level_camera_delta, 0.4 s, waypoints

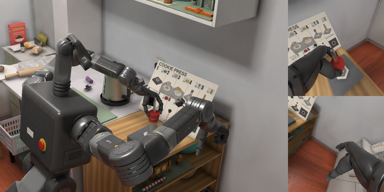R 267 784 1110, 0 100 0, 76 0 65, 96, tips 15 -12 123, 23 106 124, 6 106 125, -10 40 66, -21 39 60. L 88 939 1592, 18 92 -34, -86 -1 -50, 47, tips 15 -16 124, 24 -78 125, 6 -79 125, -10 -41 57, -22 -41 51. Base. Camera 1114, 2 47 88, 100 -4 0

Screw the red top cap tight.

R500500500t500500500i499500500m499500500r500500500l500500500 L501501500499560499485t502472493i498515497m500515496r500500500l500500500 B500500500
